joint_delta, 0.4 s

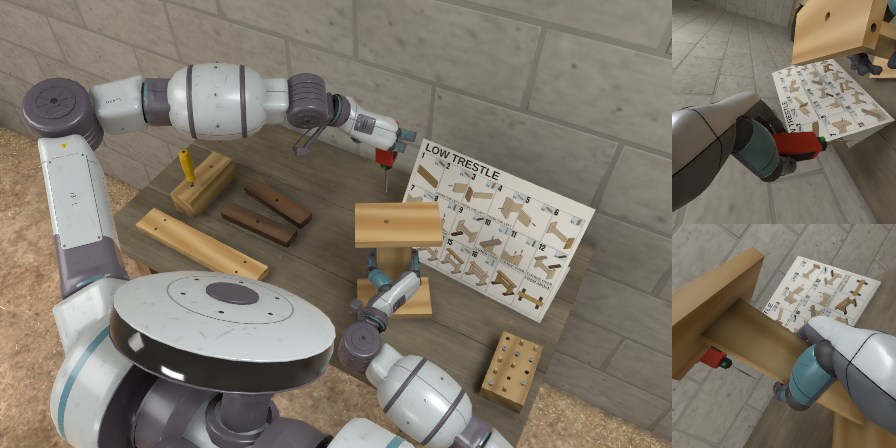R joints 64 31 -73 125 137 78 -13, 664 55 152, 75 66 -1, 66 -75 -1, 25, tips 22 29 150, 30 81 151, 6 68 151. L joints 150 52 -116 110 87 -29 -36, 808 140 342, 71 7 -70, -9 100 0, 35, tips 23 -29 153, 30 -84 154, 6 -85 154. Torso joints 409. Base. Camera -73 -300 1222, 53 36 -77, 51 -86 -4

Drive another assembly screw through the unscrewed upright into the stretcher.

R501501499501500500497485t503543485i499483496m501490496 L469412550527315446752485t506449479i499533487m501519493 B500500500
